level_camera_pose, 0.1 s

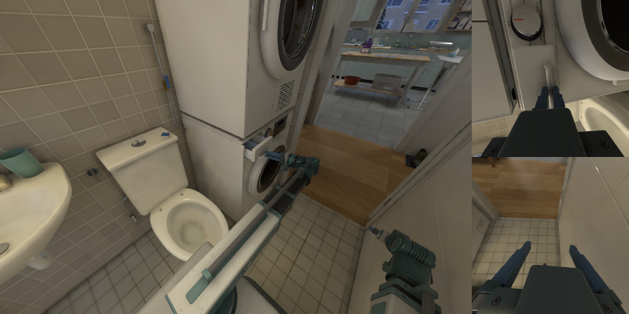R 593 643 286, 49 71 50, 71 0 -70, 80. L 167 529 677, -71 23 66, 18 97 -15, 10. Camera 1295, 0 63 78, 100 0 0
R648661321549571550571500430080 L542632419429523566518597485010

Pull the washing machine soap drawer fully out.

L550632413429523567518597485000
